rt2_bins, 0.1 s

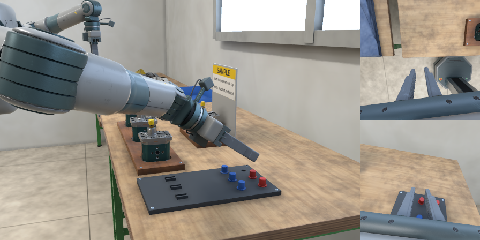R 693 -378 74, 82 5 -57, 5 -100 -1, 28. L 368 502 213, 0 0 -100, 11 -99 0, 25. Base. Camera 310 -1114 368, 26 93 -25, 96 -27 -1

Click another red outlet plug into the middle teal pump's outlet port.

0 128 128 126 128 127 129 199 128 128 128 128 128 128 205 128 128 128
